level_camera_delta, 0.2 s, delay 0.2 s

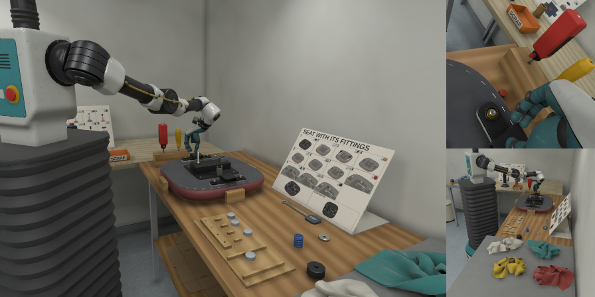R -146 376 1373, 0 100 0, -84 0 55, 20, tips 15 29 124, 24 64 125, 7 64 125, -10 41 66, -22 39 59. Base. Camera 473, 0 26 97, 100 -2 0

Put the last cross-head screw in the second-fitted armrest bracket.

R505500499500500500501t500500500i500500500m500500500r500500500l500500500 B500500500
